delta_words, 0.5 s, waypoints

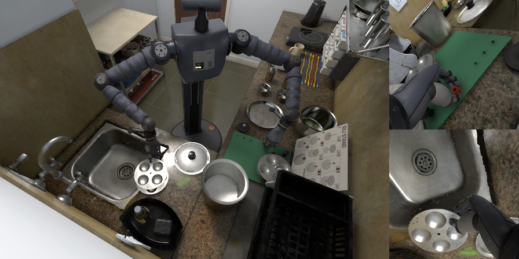R -236 993 497, 6 53 -85, -3 85 52, 0, tips 15 43 123, 22 55 126, 4 57 123, -12 58 121, -28 54 109. L 453 998 621, 0 100 0, 71 0 71, 16, tips 15 -31 125, 24 -62 125, 6 -62 125, -10 -40 66, -21 -39 60. Base. Camera 1028, 1 81 59, 100 -1 0

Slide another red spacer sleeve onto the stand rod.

R down 1 tipaway 0t505535478i497474487m501493496r501495498l501498499 L up 13 close 3t500498499i499500500m499502500r500500500l500500500 B500500500
